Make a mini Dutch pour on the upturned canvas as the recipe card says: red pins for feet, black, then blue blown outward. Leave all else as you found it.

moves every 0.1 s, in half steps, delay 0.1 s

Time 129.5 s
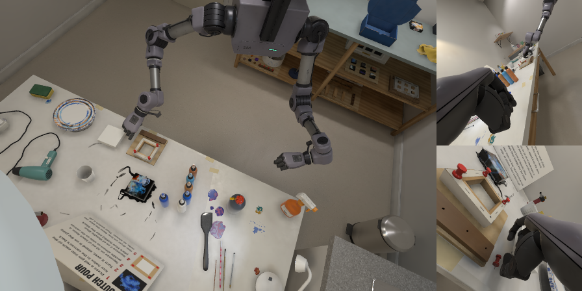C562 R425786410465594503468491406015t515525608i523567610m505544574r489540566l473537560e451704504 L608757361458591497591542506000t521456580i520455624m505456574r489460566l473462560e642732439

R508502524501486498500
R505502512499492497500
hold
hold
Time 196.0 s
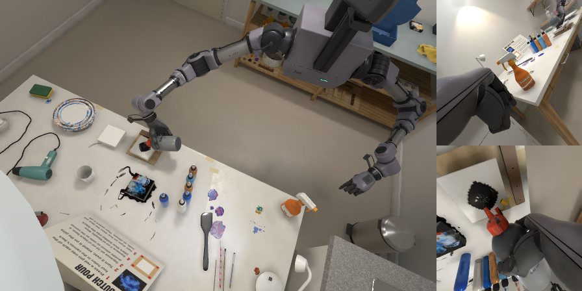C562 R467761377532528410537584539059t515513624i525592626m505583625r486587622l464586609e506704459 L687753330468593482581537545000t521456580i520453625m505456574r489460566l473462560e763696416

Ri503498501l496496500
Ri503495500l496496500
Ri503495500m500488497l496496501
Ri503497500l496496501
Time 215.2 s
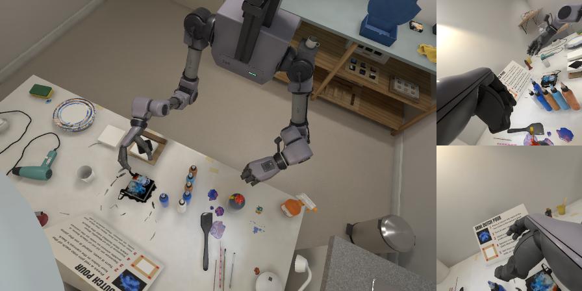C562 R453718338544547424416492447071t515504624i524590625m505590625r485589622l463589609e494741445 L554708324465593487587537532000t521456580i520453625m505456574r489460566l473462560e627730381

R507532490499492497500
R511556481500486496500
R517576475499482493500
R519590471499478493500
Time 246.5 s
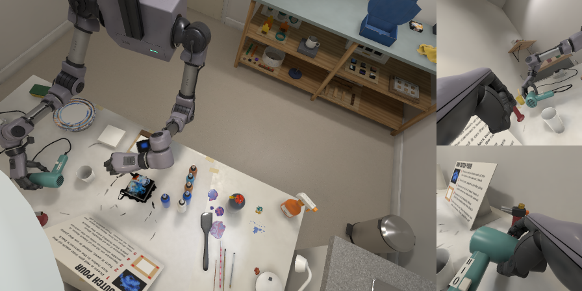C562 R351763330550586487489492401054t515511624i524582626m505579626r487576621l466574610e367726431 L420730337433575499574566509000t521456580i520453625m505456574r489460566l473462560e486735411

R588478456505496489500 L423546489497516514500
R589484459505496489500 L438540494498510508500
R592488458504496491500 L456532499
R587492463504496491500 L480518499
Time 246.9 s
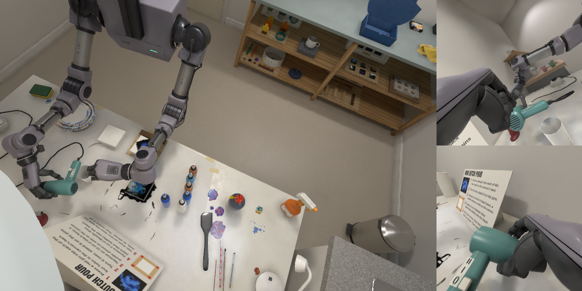C562 R370759321557582492491496401054t515511624i524582626m505579626r487576621l466574610e378723422 L404739336427568505568573500000t521456580i520453625m505456574r489460566l473462560e478731407

R586494464504498491500 L493508501500500500500
R571496473505498494500
R549498482
R525496490501498498500
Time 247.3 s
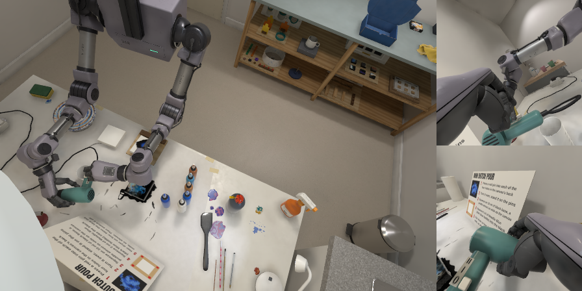C562 R388758314561579496493500400054t515512624i524582626m505579626r487576621l466574610e386719417 L403741336427568505568573500000t521456580i520453625m505456574r489460566l473462560e477731407

hold
hold
R500500500
hold
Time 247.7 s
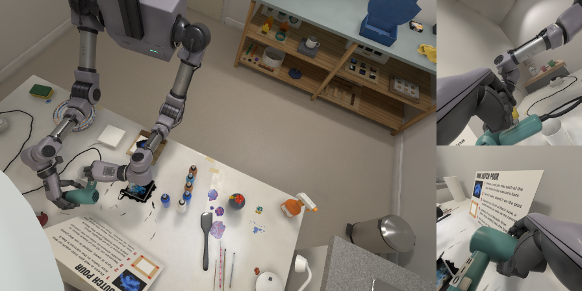C562 R390758313561579496494500400054t515511624i524582626m505579626r487576621l466574610e387719416 L403741336427568505568573500000t521456580i520453625m505456574r489460566l473462560e477731407

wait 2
L501498498
hold
L501500498
hold
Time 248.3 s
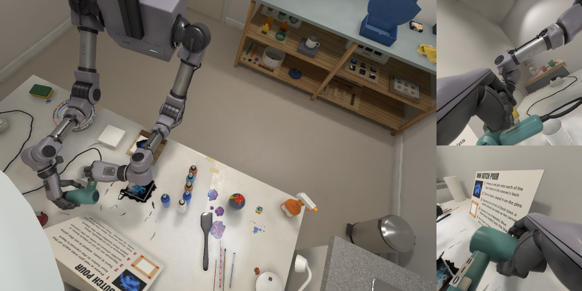C562 R390758313561579496494500400054t515512624i524582626m505579626r487576621l466574610e387719416 L403741336427568505568573500000t521456580i520453625m505456574r489460566l473462560e478731407

hold
L494510499
L488524501
L486534502
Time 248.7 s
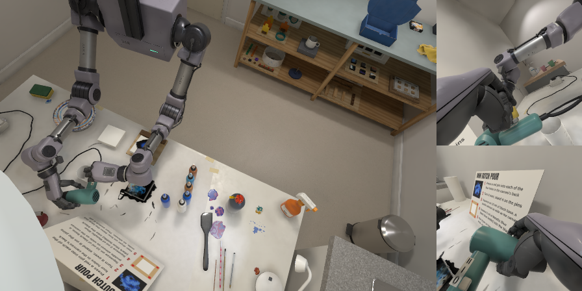C562 R390758313561579496494500400054t515512624i524582626m505579626r487576621l466574610e387719416 L402744336427568505568573500000t521456580i520453625m505456574r489460566l473462560e477731407

Rt505536491r500496500l500499500 L487536500
L492526494
L496514489
L497506487
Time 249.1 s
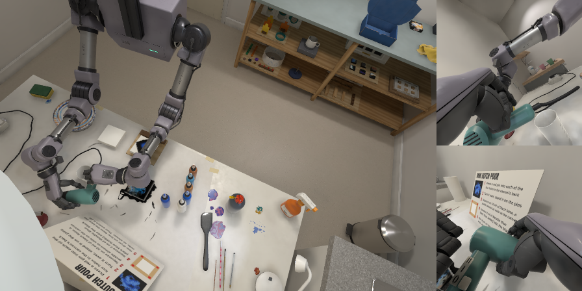C562 R390758314561579496494500400054t516512624i524582626m505579626r487576622l466573610e387719416 L400749335427568506568573500000t521456580i520453625m505456574r489460566l473462560e476730405

L498502486
L500498487
L500498487
L499500488
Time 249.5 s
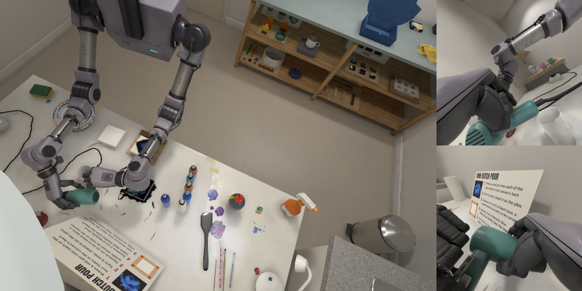C562 R390758313561579496494500400054t516512624i524582626m505579626r487576622l466573610e387719416 L399750332427568506568573500000t521456580i520453625m505456574r489460566l473462560e476728402

L498500490
hold
L501500498
hold
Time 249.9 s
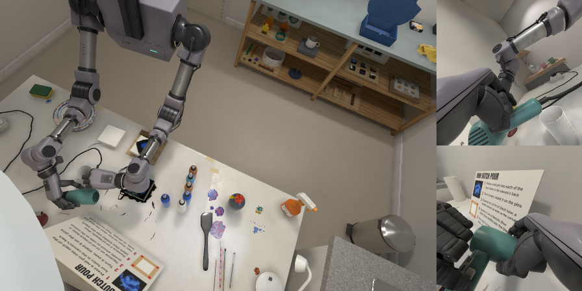C562 R390758313561579496494500400054t516512624i524582626m505579626r487576622l466573610e387719416 L399749331427568505568573500000t521456580i520453625m505456574r489460566l473462560e477727401

hold
hold
L501496503
L505488504
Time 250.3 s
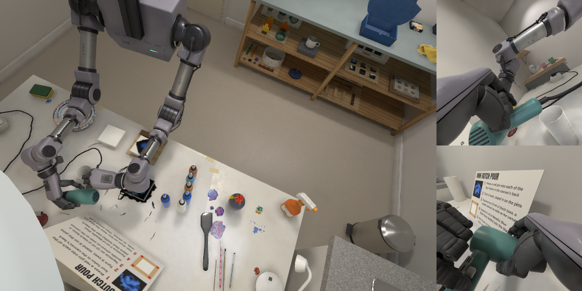C562 R390758313561579496494500400054t516512624i524582626m505579626r487576622l466573610e387719416 L399749331427568505568573500000t521456580i520453625m505456574r489460566l473462560e477727401

L512476503
L521464502
R499496502501502498500t503535491i499481496r500495500l500499500 L534454503
R501494507500504496500 L542454510498502499500
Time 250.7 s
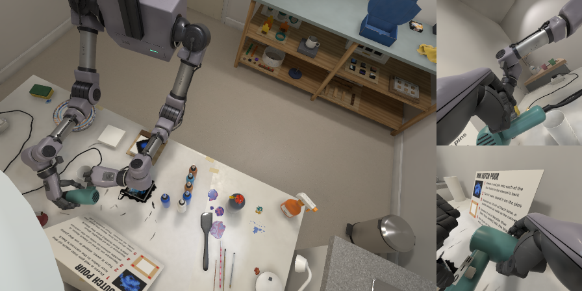C562 R390758314562579496493500400054t516512624i524582626m505579626r487575622l466573610e387719417 L404742332427568505568573500000t521456580i520453625m505456574r489460566l473462560e479729403

R505490527496506489500 L544464528498506499500
R508480548493510479500 L545478549499508497500
R510474574489514468500 L544492569498510495500
R515468592487518463500 L544500582496512494500
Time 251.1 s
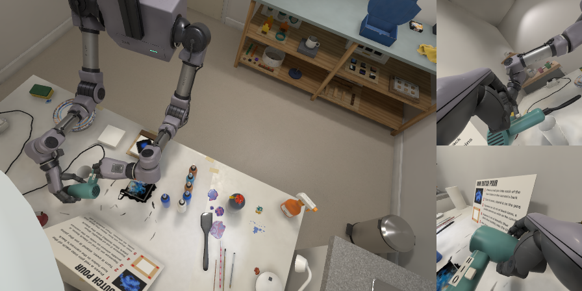C562 R392754323572568486485496401054t515511624i524582625m505579625r487575622l467573610e389730430 L414736342429570507570571495000t521456580i520453625m505456574r489460566l473462560e486735410

R517464597486520460500r500494499 L543504586495512496500
R519462596485520457500 L544504584497512496500
R519462596485520457500 L542502578498512495500
R519464596485518457500 L536502571498512495500
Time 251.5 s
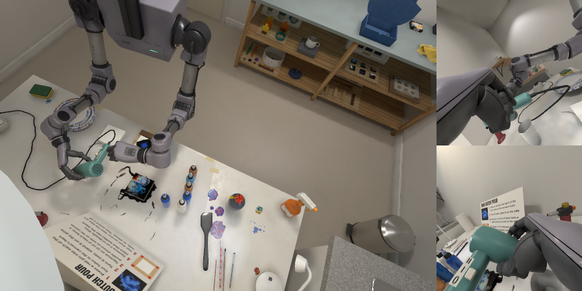C562 R396745344585542467468492406054t515511624i524581625m505579625r487575622l467573610e394742458 L424737360433573510572568487000t521456580i520453625m505456574r489460566l473462560e493741423

R520464595484518456500 L525502553499510497500
R520466595484520459500 L515502532499506497500
R520464595485520457500 L509500513
R522464596485520457500
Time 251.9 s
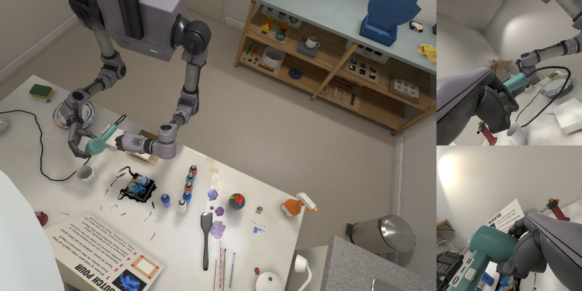C562 R401736365586511451451493413054t515511624i524581625m505578625r487575622l467573610e402744485 L429737368435575513573566483000t521456580i520453625m505456574r489460566l473462560e497742429

R522466591484518459500
R520470581486516464500
R515476561489512472500 L498500499
R510486538494508481500
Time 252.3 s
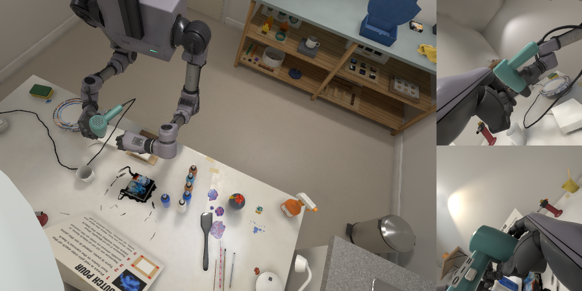C562 R405728382578483440439499421054t515511624i524581625m505578625r487575622l467573610e412737506 L429737369435575513573566483000t521456580i520453625m505456574r489460566l473462560e497742429

R504494515
R501496503499500497500
hold
R500500500
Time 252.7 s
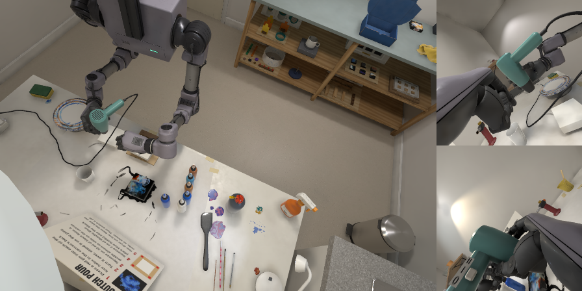C562 R405727384577479439438500422054t515511624i524581625m505578625r487575622l467573610e413736509 L428737368435575513573566483000t521456580i520453625m505456574r489460566l473462560e497742429

hold
hold
B499504502
B495514510
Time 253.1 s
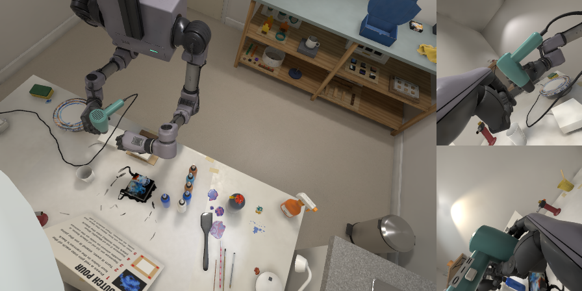C562 R406727384577480440438500421054t515511624i524581625m505578625r487575622l467573610e413736509 L429737368435575513573566483000t521456580i520453625m505456574r489460566l473462560e497742429

B489528522
B483540532
B481547536
B481546535
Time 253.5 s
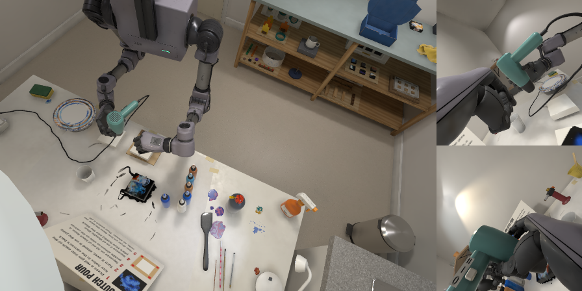C562 R431727383582479446445500416054t515511624i524581625m505578625r487575622l467573610e427736508 L455737369434575507574566490000t521456580i520453625m505456574r489460566l473462560e517742435

B484540531
B489527522
B495512510
Rt505536492i499483498m500489498l499500500
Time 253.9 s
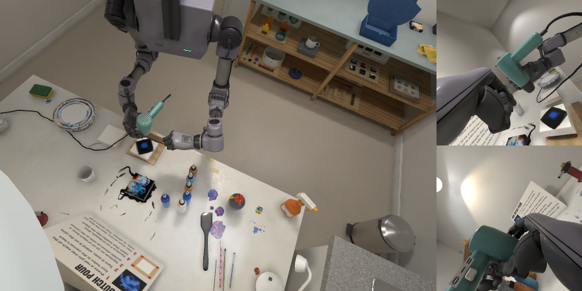C562 R452727383585479452451501413054t515511624i524581625m505578625r487575622l467573610e439736508 L477737371434575503575566495000t521456580i520453625m505456574r489460566l473462560e534742441

hold
hold
hold
hold
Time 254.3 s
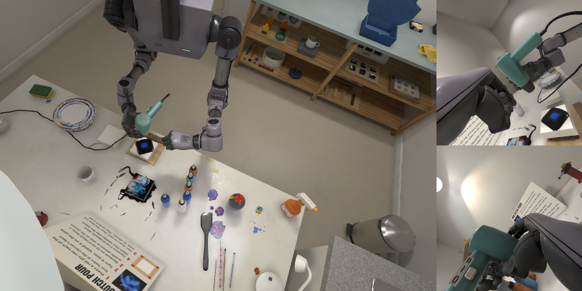C562 R450727383585479452451500413054t516511624i524582625m505579625r487575622l466573610e438736508 L475737371434575503575566495000t521456580i520453625m505456574r489460566l473462560e533742441

hold
R494512499
R487526498
R480544499
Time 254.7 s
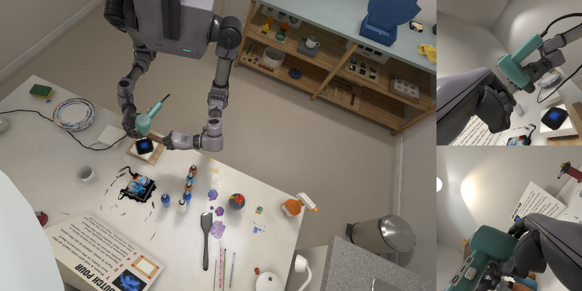C562 R449730383585479452451500413054t516511624i524582625m505579625r487575622l466573610e433736508 L475737371434575503575566495000t521456580i520453625m505456574r489460566l473462560e533742441

R478556500
R482560500
R487556503
R492550503
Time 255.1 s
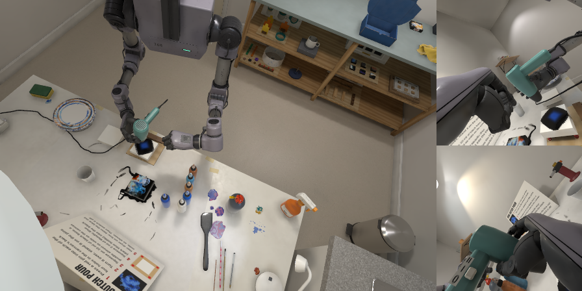C562 R445742383585479452451500413054t516511624i524582625m505579625r487575622l466573610e419737507 L475737371434575503575566495000t521456580i520453625m505456574r489460566l473462560e533742441

R494542504
R496532503500500500500
R497522501
R499512502
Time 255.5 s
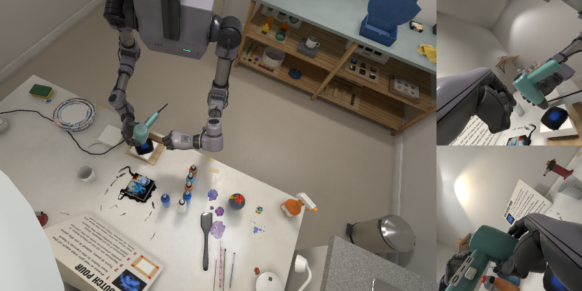C562 R444750384585479452451500413054t516511624i524582625m505579625r487575622l466573610e415738505 L475737371434575503575566495000t521456580i520453625m505456574r489460566l473462560e533742441

R499506502
R500504500
R500502500t503536492r500494498l500499500
R500502500
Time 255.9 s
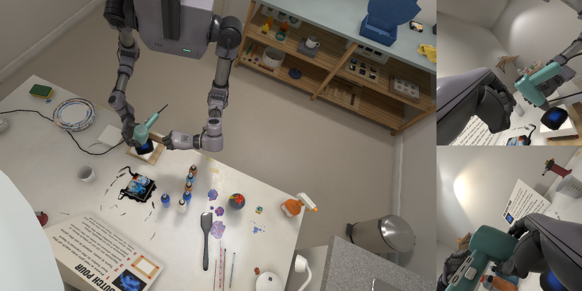C562 R444751384585479452451500413054t516511624i524582625m505579625r487575622l466573610e415738505 L475737371434575503575566495000t521456580i520453625m505456574r489460566l473462560e533742441

R500504500
R500504500
R500502500i499482497r500495499
R500502500
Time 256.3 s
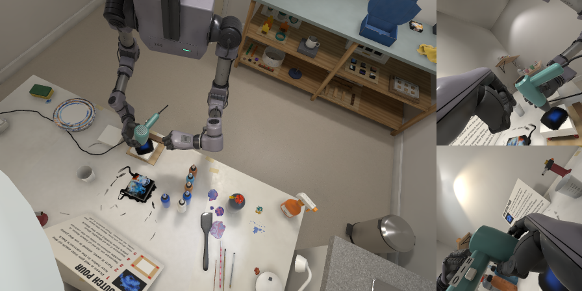C562 R444752384585479452451500413054t515511624i524581625m505579625r487575622l467573610e414738505 L475737371434575503575566495000t521456580i520453625m505456574r489460566l473462560e533742441

R500504500
R498504499
R498502499
R500502500
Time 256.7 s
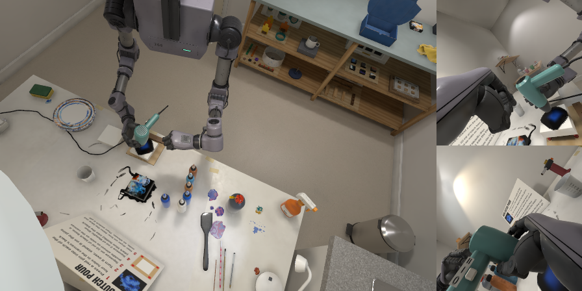C562 R443753384585479452451500413054t515511624i524581625m505579625r487575622l467573610e414738505 L475737371434575503575566495000t521456580i520453625m505456574r489460566l473462560e533742441

R500504500
R500504500
hold
R498502499
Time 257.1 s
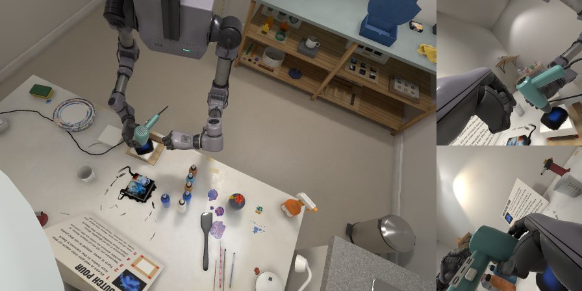C562 R444754384585479452451500413054t515511624i524581625m505579625r487575622l467573610e414738504 L475737371434575503575566495000t521456580i520453625m505456574r489460566l473462560e533742441

R499502497
R502502496
R504500495
R507500499
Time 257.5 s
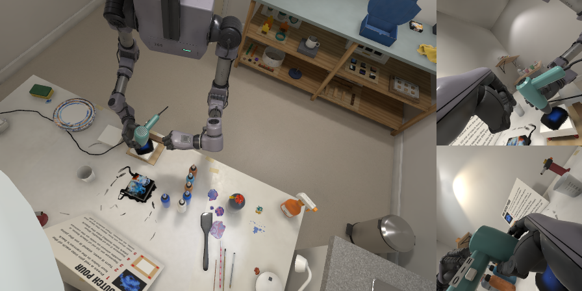C562 R444754383585480452451500413054t515511624i524581625m505579625r487575622l467573610e415738504 L475737371434575503575566495000t521456580i520453625m505456574r489460566l473462560e533742441

R507500504
R504500506
R500498509
R498498508
